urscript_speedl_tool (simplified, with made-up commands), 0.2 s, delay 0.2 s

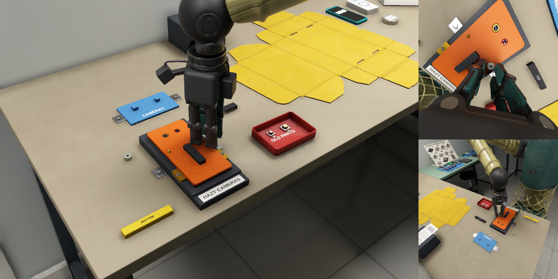R 0 488 604, 0 100 0, 31 0 95, 21. Base. Camera 536, 1 64 77, 100 -1 0

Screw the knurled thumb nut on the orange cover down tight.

speedl(in_tool([0.008, 0.031, 0.003, -0.01, 0.01, -1.90]), a=5)
rq_move(207)
set_base([0.000, 0.000, 0.00])
